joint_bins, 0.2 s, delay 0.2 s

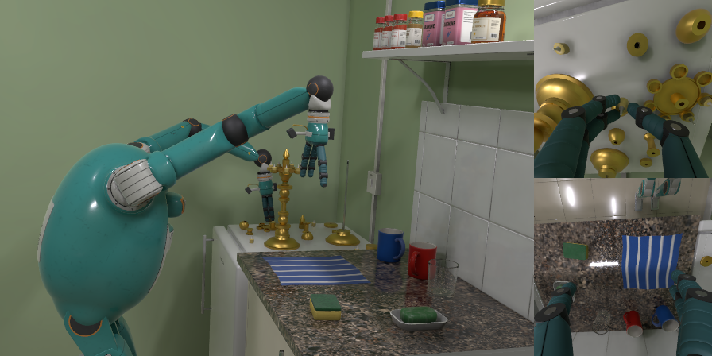R joints 133 5 95 70 73 115 38, 510 -321 367, 0 0 -100, 0 100 0, 126, tips 0 -75 146, 12 74 147, -12 74 147. L joints 111 75 -116 74 -60 59 87, 577 417 79, 15 -8 -99, 24 97 -4, 8, tips 0 14 145, 12 -12 147, -12 -10 147. Torso joints 460. Base. Camera -9 -1883 633, 24 96 -17, 97 -23 4

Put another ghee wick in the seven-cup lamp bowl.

128 128 128 128 128 128 128 255 128 128 128 128 128 128 128 128 128 113 110 138 82 140 142 93 0 128 128 128 128 128 128 128 128 128 128 128 128 128
